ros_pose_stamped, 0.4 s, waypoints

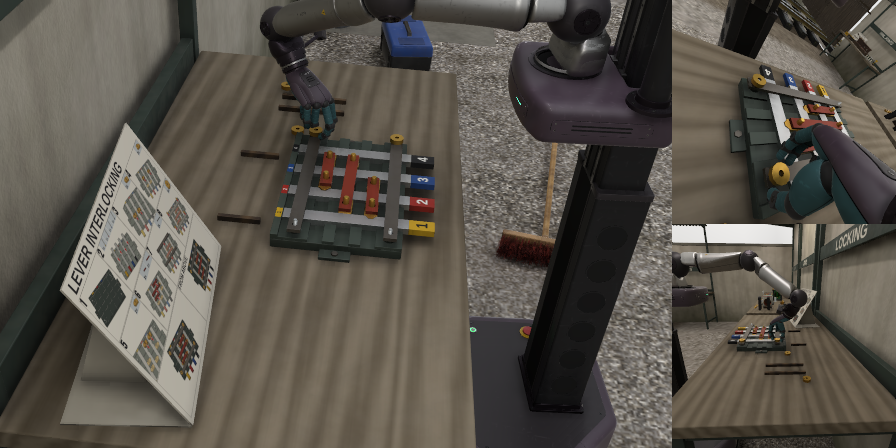R 536 -122 60, 1 0 -100, -72 69 -1, 37, tips 15 21 124, 24 73 125, 6 73 125, -10 40 66, -21 39 60. Base. Camera 512 1410 951, -2 -80 -60, -100 -2 5
pose: {position: {x: 0.5364, y: -0.1225, z: 0.0603}, orientation: {x: -0.393, y: 0.920, z: -0.004, w: 0.005}}
gripper: {position: 0.0374}
thumb: {thumb_x: 0.0150, thumb_y: 0.0207, thumb_z: 0.1245}
index: {index_x: 0.0236, index_y: 0.0729, index_z: 0.1251}
middle: {middle_x: 0.0064, middle_y: 0.0734, middle_z: 0.1252}
ring: {ring_x: -0.0096, ring_y: 0.0400, ring_z: 0.0661}
little: {little_x: -0.0211, little_y: 0.0388, little_z: 0.0598}
base: {forward: 0.0000, left: 0.0000, turn_left: 0.000}

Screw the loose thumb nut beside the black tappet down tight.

pose: {position: {x: 0.5363, y: -0.1210, z: 0.0603}, orientation: {x: -0.793, y: 0.609, z: -0.002, w: 0.004}}
gripper: {position: 0.0372}
thumb: {thumb_x: 0.0149, thumb_y: 0.0208, thumb_z: 0.1245}
index: {index_x: 0.0235, index_y: 0.0727, index_z: 0.1251}
ring: {ring_x: -0.0096, ring_y: 0.0400, ring_z: 0.0655}
little: {little_x: -0.0208, little_y: 0.0388, little_z: 0.0599}
